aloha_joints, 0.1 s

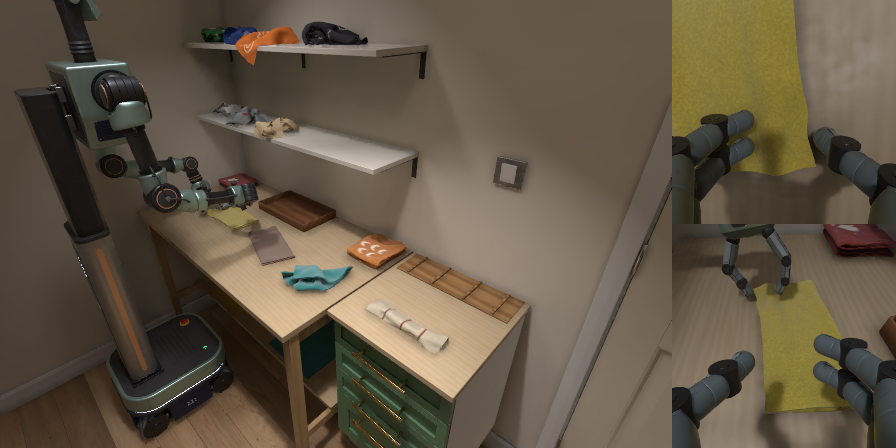R joints -2 9 82 68 -79 -9, 420 -100 122, 11 84 -53, 99 -9 6, 44, tips 0 -31 146, 12 30 147, -12 30 147. L joints -7 -8 89 9 -74 -10, 407 118 34, 15 -29 -94, -98 9 -18, 45, tips 0 32 146, 12 -31 147, -12 -31 147. Torso joints 878. Base. Camera -255 -1495 816, 60 65 -48, 72 -69 -3
[-0.116, -0.144, 1.546, 0.165, -1.285, -0.179, 0.36, 0.000, 0.032, 0.146, 0.012, -0.031, 0.147, -0.012, -0.031, 0.147, -0.041, 0.150, 1.437, 1.185, -1.384, -0.165, 0.35, 0.000, -0.031, 0.146, 0.012, 0.030, 0.147, -0.012, 0.030, 0.147, 0.878, 0.000, 0.000, 0.000]

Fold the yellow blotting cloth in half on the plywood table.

[-0.131, -0.145, 1.559, 0.165, -1.268, -0.186, 0.35, 0.000, 0.031, 0.146, 0.012, -0.030, 0.147, -0.012, -0.030, 0.147, -0.042, 0.150, 1.438, 1.185, -1.384, -0.165, 0.35, 0.000, -0.031, 0.146, 0.012, 0.030, 0.147, -0.012, 0.030, 0.147, 0.878, 0.000, 0.000, 0.000]
